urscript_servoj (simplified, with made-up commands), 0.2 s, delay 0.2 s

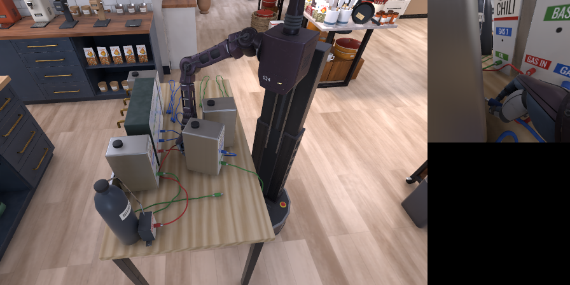R joints 45 58 -120 77 -81 -34 -146, 395 -291 903, 20 57 -80, 96 -29 3, 2, tips 15 29 104, 13 52 106, 5 37 55, -8 34 50, -18 33 45. Torso joints 912. Base. Camera 943 357 1830, -54 -45 -71, -64 77 0
servoj([0.7927, 1.0170, -2.0960, 1.3521, -1.4110, -0.5855, -2.5522])
rq_move(248)
set_thumb([0.015, 0.029, 0.104])
set_index([0.013, 0.052, 0.106])
set_middle([0.005, 0.037, 0.055])
set_ring([-0.008, 0.034, 0.050])
set_little([-0.018, 0.033, 0.045])
set_torso([0.912])
set_base([0.000, 0.000, 0.0000])

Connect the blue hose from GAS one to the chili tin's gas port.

servoj([0.8278, 1.0732, -2.0868, 1.4367, -1.3848, -0.5570, -2.6079])
rq_move(255)
set_thumb([0.016, 0.057, 0.091])
set_index([0.019, 0.021, 0.091])
set_middle([0.005, 0.038, 0.053])
set_ring([-0.009, 0.035, 0.048])
set_little([-0.018, 0.034, 0.043])
set_base([0.000, 0.000, 0.0001])
